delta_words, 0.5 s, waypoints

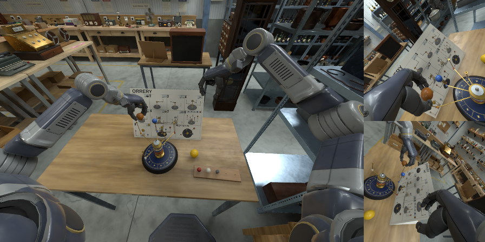R 123 310 463, 0 100 0, -87 0 49, 38, tips 15 20 124, 24 73 125, 6 73 125, -10 40 66, -21 39 60. L -203 404 422, 0 100 0, -55 0 -84, 30, tips 15 -23 124, 24 -68 125, 7 -69 125, -10 -42 59, -22 -41 54. Base. Camera 1483, 0 73 69, 100 0 0

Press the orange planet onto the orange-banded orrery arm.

R right 0 close 1t500499500i500500500m500500500r500500500l500500500 L left 43 down 22 away 22 tipaway 0 close 15t500495499i500503499m500503499r500500500l501500500 B500500500
